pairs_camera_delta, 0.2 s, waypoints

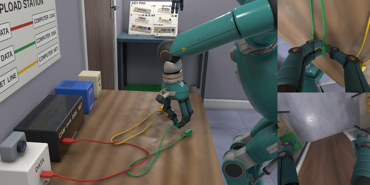R 227 -475 1637, 0 93 37, -39 34 -85, 126, tips 0 -75 146, 12 74 147, -12 74 147. L 128 92 918, 17 89 43, -71 -19 68, 3, tips 0 11 145, 12 -10 146, -12 -9 147. Base. Camera 474, 1 -93 -38

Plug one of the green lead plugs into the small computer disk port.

R: position x=+4 y=-2 z=-4 rotation rx=+0.2 ry=-0.1 rz=+0.2 | L: position x=+3 y=+0 z=-3 rotation rx=+0.2 ry=-0.1 rz=+0.2 grip=-3 thumb thumb_x=+0 thumb_y=-15 thumb_z=-7 index index_x=+0 index_y=+12 index_z=-5 middle middle_x=+0 middle_y=+14 middle_z=-6 | base forward=+6 left=-3 turn_left=+0.1
